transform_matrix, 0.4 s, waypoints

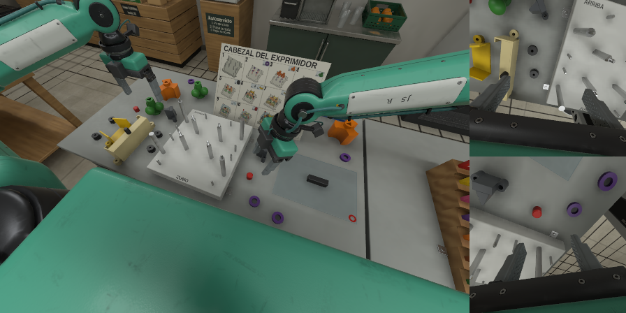R 386 29 973, -16 23 -96, -82 -57 0, 68. L 458 450 1055, -1 0 -100, 0 -100 0, 110. Base. Camera 121 24 1387, 51 17 -84, 32 -95 0
right matrix: 0.549 -0.820 -0.161 0.386 -0.786 -0.572 0.233 0.029 -0.283 -0.002 -0.959 0.973; gripper: 0.068
left matrix: 1.000 0.003 -0.006 0.458 0.003 -1.000 -0.005 0.450 -0.006 0.005 -1.000 1.055; gripper: 0.110
base: 0.000 0.000 0.000

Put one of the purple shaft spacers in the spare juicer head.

right matrix: 0.165 -0.984 -0.066 0.315 -0.900 -0.178 0.399 0.014 -0.404 -0.007 -0.915 0.864; gripper: 0.065
